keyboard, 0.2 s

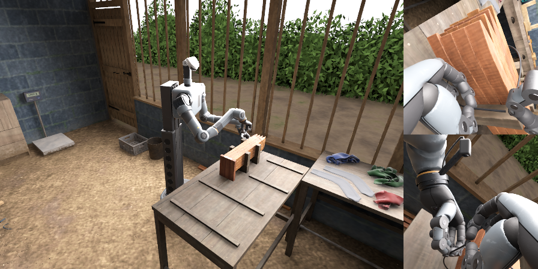R 368 835 1736, 5 100 -8, 74 2 67, 0, tips 17 35 107, 25 54 109, 6 44 66, -13 42 58. L 363 897 1727, -41 -4 -91, -75 -55 36, 0, tips 16 -41 108, 24 -49 109, 6 -45 63, -14 -43 56. Base. Camera 1815, 0 44 90, 100 0 0

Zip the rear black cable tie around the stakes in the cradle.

R> d1 f2 s1
